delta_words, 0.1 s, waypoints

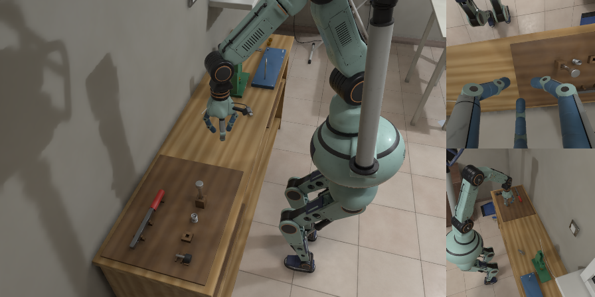R -21 792 896, 0 100 1, -81 1 -58, 41, tips 0 -29 146, 24 14 146, -24 14 146. Base. Camera 1018, -1 70 72, 100 2 0

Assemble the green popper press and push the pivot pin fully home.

R left 40 down 20 near 100 cw 3 open 1t500500500i501501500m500500500 B500500500
